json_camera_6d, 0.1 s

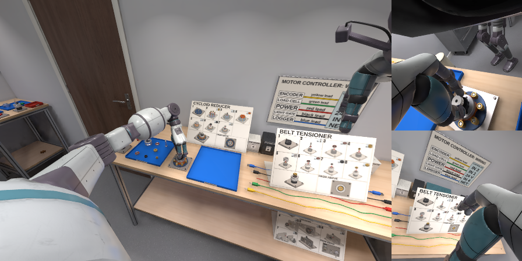R 400 -39 405, 0 85 53, 66 -40 64, 119, tips 21 -13 152, 30 130 154, 6 130 155. L -93 136 901, 4 86 51, -52 -41 75, 17, tips 22 -39 153, 34 -76 155, 9 -76 154. Camera 663, 0 -85 -53
{"right": {"position": [0.400, -0.039, 0.405], "rotation": [-0.751, -0.348, 0.562, 0.661, -0.396, 0.638], "gripper": 0.119, "thumb": [0.021, -0.013, 0.152], "index": [0.030, 0.130, 0.154], "middle": [0.006, 0.130, 0.155]}, "left": {"position": [-0.093, 0.136, 0.901], "rotation": [-0.854, 0.291, -0.431, -0.519, -0.415, 0.747], "gripper": 0.017, "thumb": [0.022, -0.039, 0.153], "index": [0.034, -0.076, 0.155], "middle": [0.009, -0.076, 0.154]}}

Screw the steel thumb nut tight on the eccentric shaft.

{"right": {"position": [0.400, -0.038, 0.404], "rotation": [-0.751, -0.349, 0.560, 0.660, -0.396, 0.638], "gripper": 0.119, "thumb": [0.021, -0.013, 0.152], "index": [0.030, 0.130, 0.154], "middle": [0.006, 0.130, 0.155]}, "left": {"position": [-0.094, 0.136, 0.900], "rotation": [-0.911, 0.221, -0.348, -0.412, -0.452, 0.791], "gripper": 0.002, "thumb": [0.022, -0.049, 0.151], "index": [0.033, -0.071, 0.153], "middle": [0.009, -0.072, 0.152]}}
